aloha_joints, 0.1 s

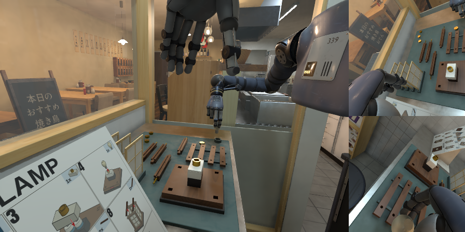R joints -30 59 22 122 94 -78 -65, 312 -336 134, 0 -1 -100, 18 98 -1, 32, tips 15 22 124, 24 69 125, 6 69 125, -10 43 56, -22 42 51. L joints 62 59 -31 116 98 -90 -9, 451 230 387, 0 0 -100, -50 87 0, 96, tips 15 12 123, 21 -106 124, 4 -106 125, -13 -107 122, -28 -104 102. Torso joints 765. Base. Camera 482 520 380, 4 -97 -24, -100 -5 2
[1.077, 1.035, -0.542, 2.019, 1.703, -1.572, -0.149, 1.00, 0.015, 0.012, 0.123, 0.021, -0.106, 0.124, 0.004, -0.106, 0.125, -0.013, -0.107, 0.122, -0.028, -0.104, 0.102, -0.519, 1.031, 0.383, 2.125, 1.640, -1.360, -1.133, 0.33, 0.015, 0.022, 0.124, 0.024, 0.069, 0.125, 0.006, 0.069, 0.125, -0.010, 0.043, 0.056, -0.022, 0.042, 0.051, 0.765, 0.000, 0.000, 0.000]

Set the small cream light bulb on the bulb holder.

[1.077, 1.035, -0.542, 2.018, 1.704, -1.572, -0.150, 1.00, 0.015, 0.012, 0.123, 0.021, -0.106, 0.124, 0.004, -0.106, 0.125, -0.013, -0.107, 0.122, -0.028, -0.104, 0.102, -0.304, 1.138, 0.168, 2.140, 1.708, -1.375, -1.128, 0.18, 0.017, 0.040, 0.120, 0.023, 0.060, 0.123, 0.006, 0.061, 0.122, -0.010, 0.043, 0.056, -0.021, 0.041, 0.052, 0.765, 0.000, 0.000, 0.000]
